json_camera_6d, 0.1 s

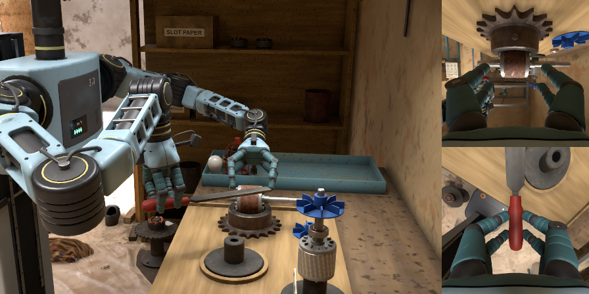R -112 110 1007, 10 95 29, 45 21 -87, 15, tips 19 -15 129, 19 16 130, -19 18 130, -19 -16 130. L 77 81 1228, -10 66 -74, 99 2 -11, 80, tips 19 48 131, 19 -48 131, -19 -48 131, -19 48 131. Camera 1346, 0 -96 -29
{"right": {"position": [-0.112, 0.110, 1.007], "rotation": [0.888, -0.211, 0.409, 0.451, 0.214, -0.867], "gripper": 0.015, "thumb": [0.019, -0.015, 0.129], "index": [0.019, 0.016, 0.130], "middle": [-0.019, 0.018, 0.130], "ring": [-0.019, -0.016, 0.130]}, "left": {"position": [0.077, 0.081, 1.228], "rotation": [0.052, 0.749, 0.660, 0.994, 0.025, -0.107], "gripper": 0.080, "thumb": [0.019, 0.048, 0.131], "index": [0.019, -0.048, 0.131], "middle": [-0.019, -0.048, 0.131], "ring": [-0.019, 0.048, 0.131]}}

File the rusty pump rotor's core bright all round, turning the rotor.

{"right": {"position": [-0.120, 0.085, 1.074], "rotation": [0.982, -0.145, 0.124, 0.156, 0.234, -0.960], "gripper": 0.000, "thumb": [0.019, 0.019, 0.107], "index": [0.019, -0.031, 0.089], "middle": [-0.019, -0.031, 0.089], "ring": [-0.019, 0.030, 0.090]}, "left": {"position": [0.076, 0.081, 1.228], "rotation": [0.052, 0.749, 0.660, 0.994, 0.025, -0.107], "gripper": 0.080, "thumb": [0.019, 0.048, 0.131], "index": [0.019, -0.048, 0.131], "middle": [-0.019, -0.048, 0.131], "ring": [-0.019, 0.048, 0.131]}}
